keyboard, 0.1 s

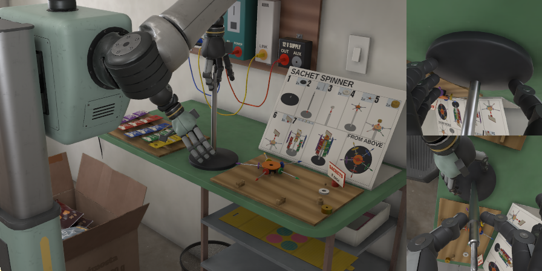R 35 426 1497, 0 100 0, 45 0 90, 16, tips 0 -18 145, 23 84 141, 0 16 146, -23 88 141. L 11 645 1494, 61 79 -8, -1 11 99, 95, tips 0 57 145, 23 -55 146, 0 -55 147, -23 -55 147. Base. Camera 682, 0 37 93, 100 0 0

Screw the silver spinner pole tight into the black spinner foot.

R> q2 z8 L> x1
